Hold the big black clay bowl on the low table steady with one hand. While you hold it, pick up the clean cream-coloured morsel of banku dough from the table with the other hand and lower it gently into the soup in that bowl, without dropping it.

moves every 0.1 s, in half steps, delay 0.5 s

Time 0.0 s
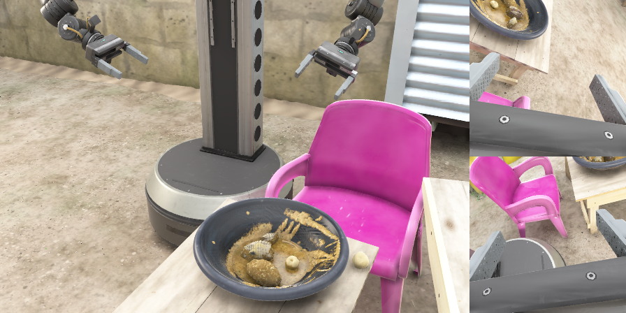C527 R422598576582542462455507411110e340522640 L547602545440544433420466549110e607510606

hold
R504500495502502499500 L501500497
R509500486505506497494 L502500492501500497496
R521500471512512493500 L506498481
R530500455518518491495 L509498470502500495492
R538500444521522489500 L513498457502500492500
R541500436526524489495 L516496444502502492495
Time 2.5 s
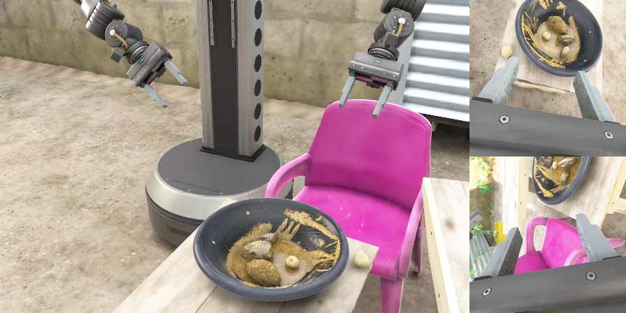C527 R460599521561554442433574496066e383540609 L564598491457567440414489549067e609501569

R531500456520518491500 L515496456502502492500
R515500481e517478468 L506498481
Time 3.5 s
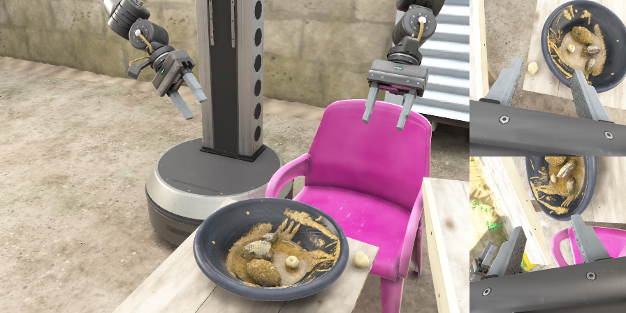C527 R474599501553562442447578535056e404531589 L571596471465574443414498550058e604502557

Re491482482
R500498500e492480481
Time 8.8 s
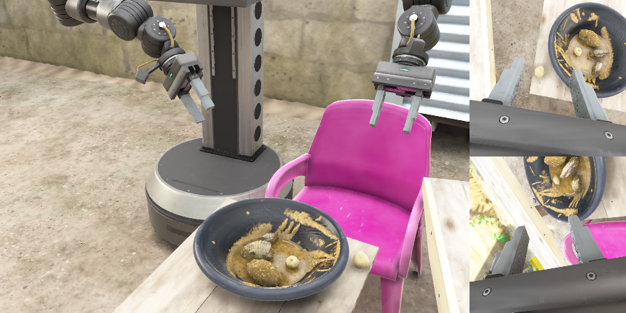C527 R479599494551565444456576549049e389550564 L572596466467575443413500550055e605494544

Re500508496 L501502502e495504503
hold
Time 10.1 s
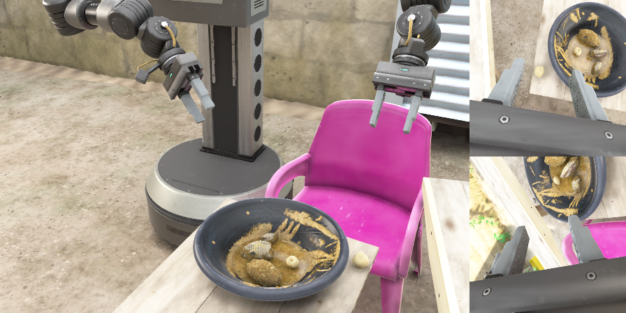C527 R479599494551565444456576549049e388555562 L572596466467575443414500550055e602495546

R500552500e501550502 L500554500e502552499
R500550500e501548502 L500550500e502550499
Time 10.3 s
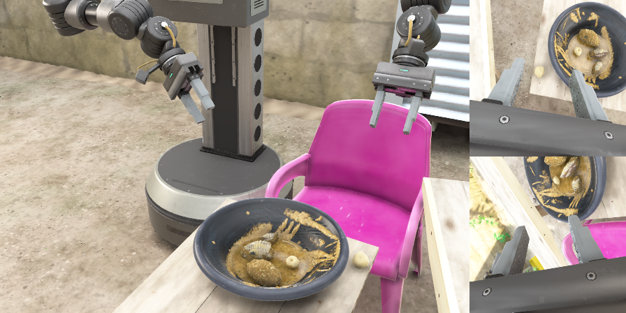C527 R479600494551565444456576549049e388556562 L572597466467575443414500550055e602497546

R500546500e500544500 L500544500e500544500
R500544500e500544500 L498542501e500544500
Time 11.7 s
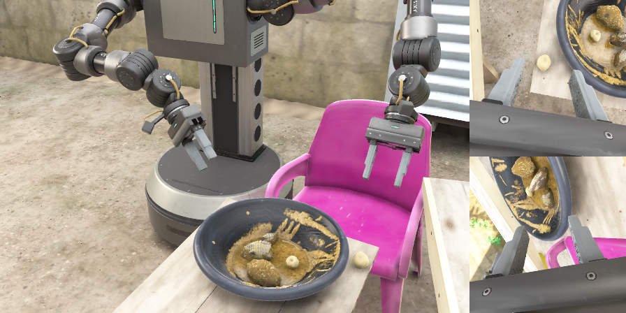C527 R479632494551565444456576549049e388588562 L572629466467575443413500550055e602529545

hold
hold
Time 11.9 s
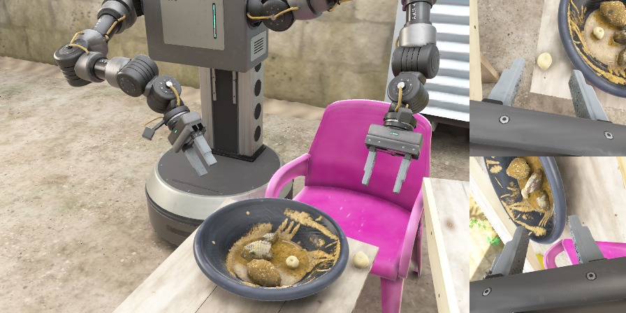C527 R479635494551565444456576549049e388591562 L572632466467576443413500550055e602531546

L500502500
R500498500e501500497 L500506500e500506500
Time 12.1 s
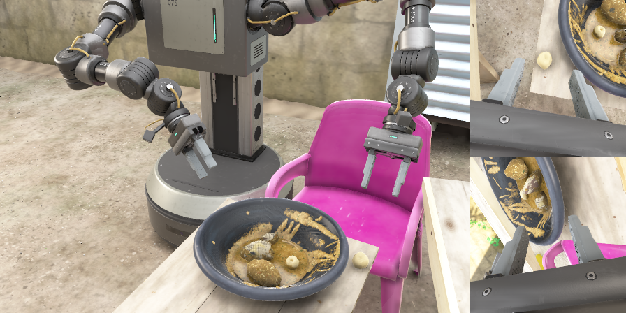C527 R479636494551565444456576549049e388591562 L572632466467575443413500550055e602531546

Re500504496 L500514500e500514500
Re500508496 L500522500e498520501
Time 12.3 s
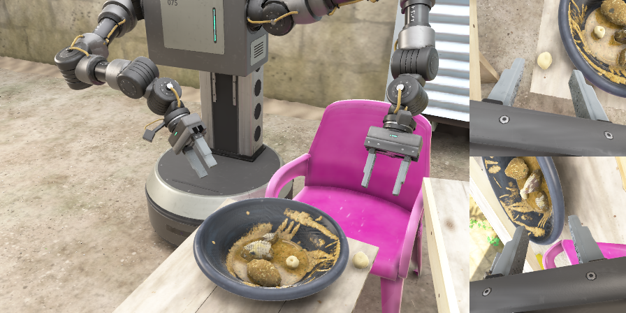C527 R479636494551565444456576549049e388591562 L572632466467575443414500550055e602531546

Re500510496 L500526500e500526500
Re499510494 L500532500e500532500
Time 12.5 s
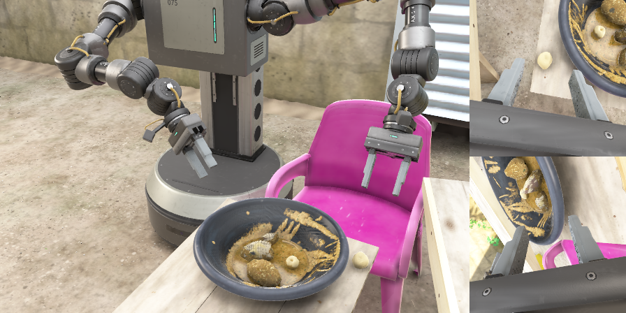C527 R479636494551565444456576549049e388591562 L572632466467575443414500550055e602531546

Re501512493 L500536500e500538500
Re501514493 L500540500e500540500
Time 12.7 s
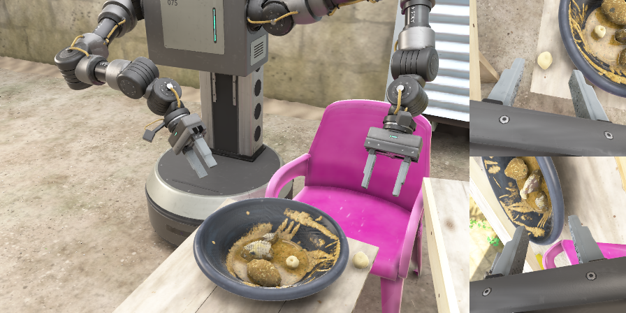C527 R479636494551565444456576549049e388592562 L572633466467575443413500550055e602533546

Re502514495 L498538501e500540500
Re502512495 L498538501e500540500
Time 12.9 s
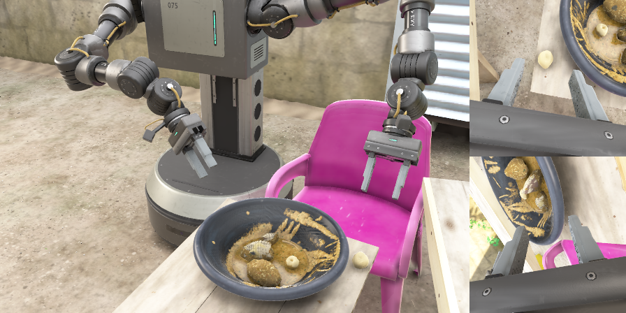C527 R479636494551565444456576549049e388593561 L572636466467576443413500550055e602536545

R500500500e502512495 L500538500e500538500
Re502512495 L500534500e500534500
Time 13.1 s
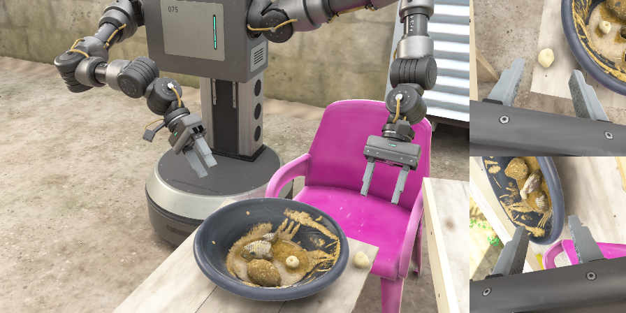C527 R479636494551565444456576549049e388594561 L572640466467575443414500550055e602540545

Re503510496 L501526502e500526500
Re501506497 L501518502e500520500
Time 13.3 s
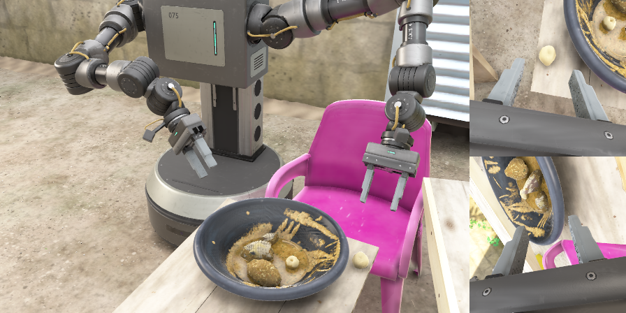C527 R479636494551565444456576549049e388596560 L572644466467575443414500550055e602544546

R500500500 L500510500e500512500
hold
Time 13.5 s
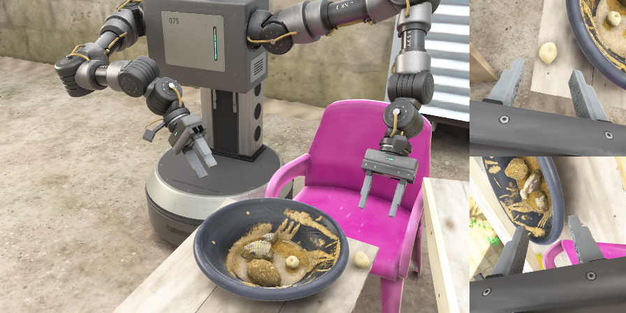C527 R479636494551565444456576549049e388597559 L572648466467575443414500550055e602548545

hold
R503512494501500502500 L497502499
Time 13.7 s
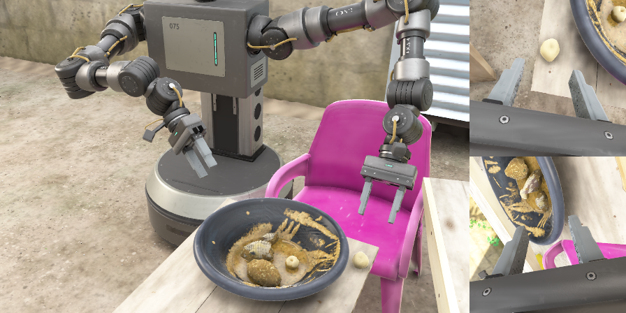C527 R479636494551565444456576549049e388598559 L572652466467575443414500550055e602551546

R510526485502500504500 L495504496
R519546472505500504500 L494506492
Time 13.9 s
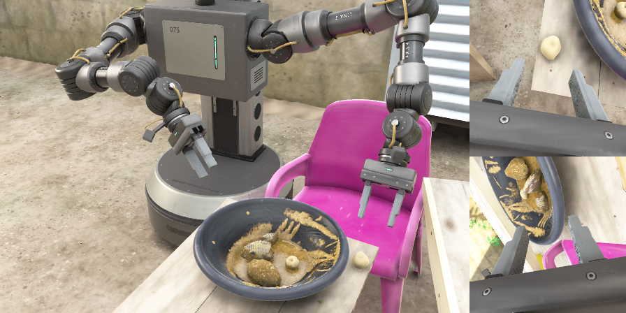C527 R479635494551565444456576549049e388598559 L572653466467575443414500550055e602552546

R524558460505502504500 L491506487
R530564455505502504500 L486508482
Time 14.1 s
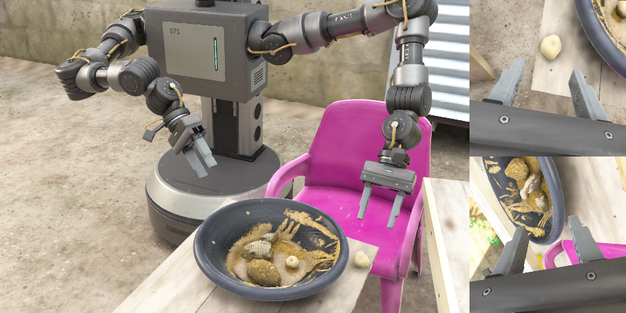C527 R479636494551565444456576549049e388598559 L572654466467575443414500550055e602552546

R535564454 L483510477500500500503
R533556460 L483510477500502500500
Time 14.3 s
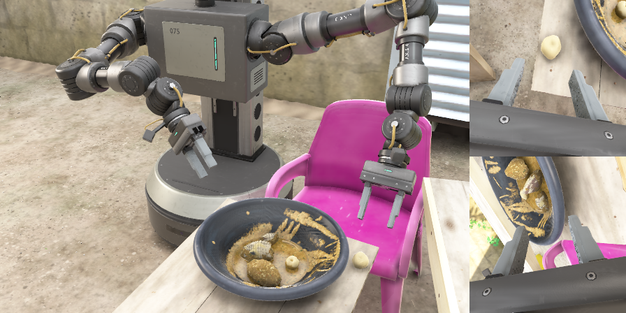C527 R480637493550566444456575549049e390599559 L572654466467575443413500550055e602553545

R529546464 L483508477
R523532474 L483508482
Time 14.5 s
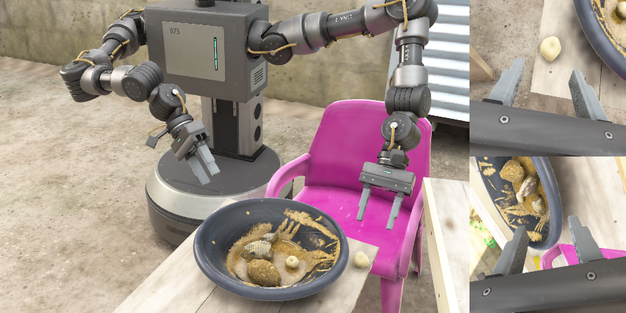C527 R482642489549568445455573551049e396601558 L571654465467576443413500550055e602554545

R514520484500500500460 L487506484
R505510493500500500460 L490504489
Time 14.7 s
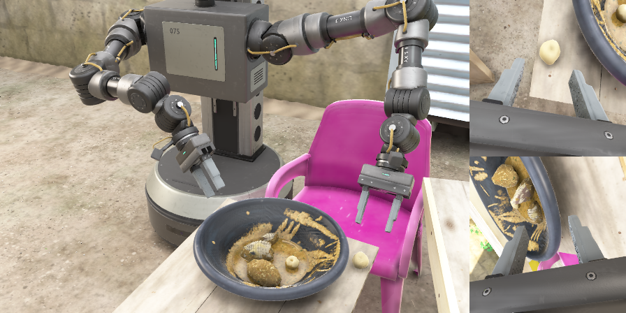C527 R485649485548570446454572552049e403603557 L570655463467576443414500550055e602556543

R501502497500500500460 L494502494
R500500500498500501460
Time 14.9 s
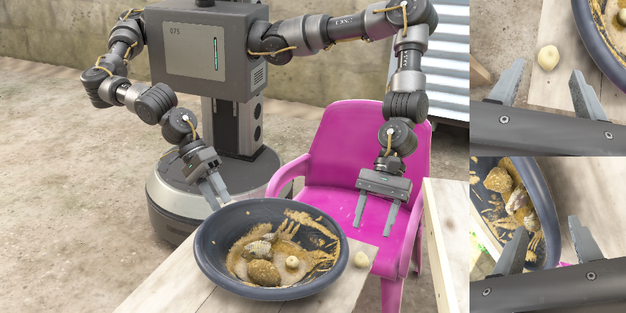C527 R489655480548570446454572552049e409604557 L568656460467576444414500551058e602558542

hold
hold
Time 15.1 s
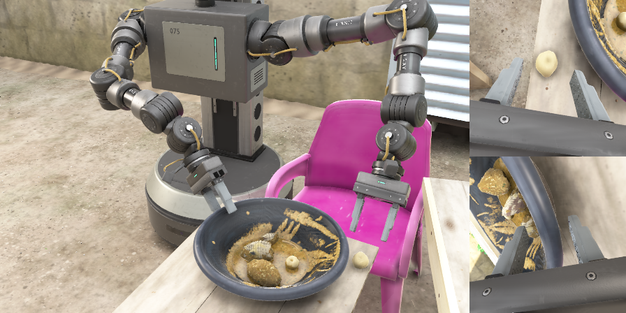C527 R491658478548570446454572552049e413605558 L567657458467576444414500551058e601560540

R500498500500500500500
hold
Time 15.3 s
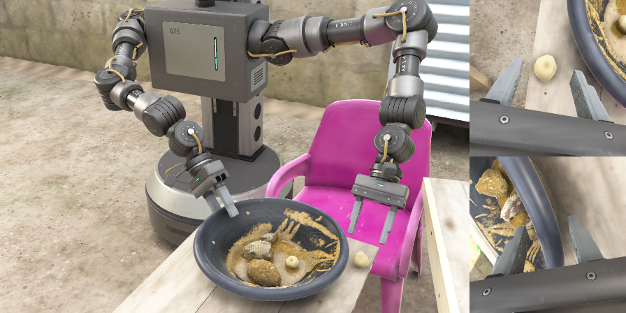C527 R491659477548570447454572552033e413605558 L566658457467576444414500551058e601561540

hold
hold
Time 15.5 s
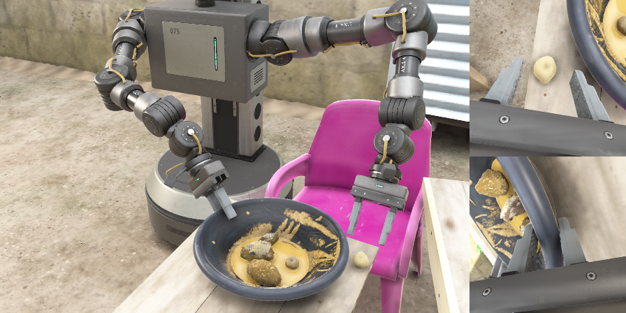C527 R491659477547570446454572552026e413605558 L566658457467576444414500551058e601561540

hold
R503498501
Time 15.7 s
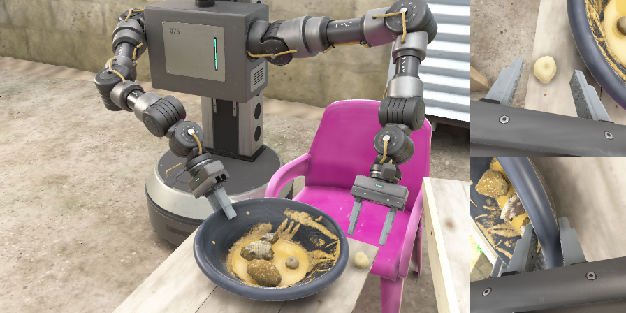C527 R491659477547570446454572552026e413605558 L566658457467576444414500551058e601561540

hold
hold
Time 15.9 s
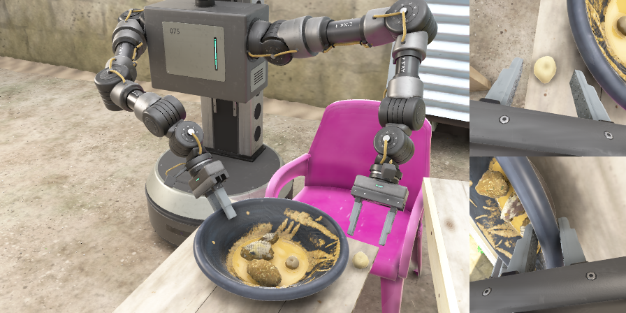C527 R491659477547570446454572553026e414605558 L566658457467576444414500551058e601561540

L496508497
L494518494
